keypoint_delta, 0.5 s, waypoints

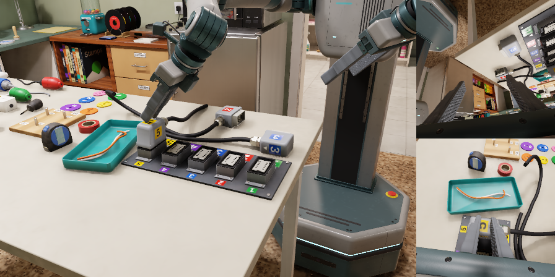R -153 325 814, -56 79 25, 45 4 89, 20. L 294 236 800, -41 70 58, -81 0 -58, 90. Camera 436, -2 44 90, 100 4 0

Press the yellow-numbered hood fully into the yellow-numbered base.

R484488496516511504512508496 L497501501501499501501499500
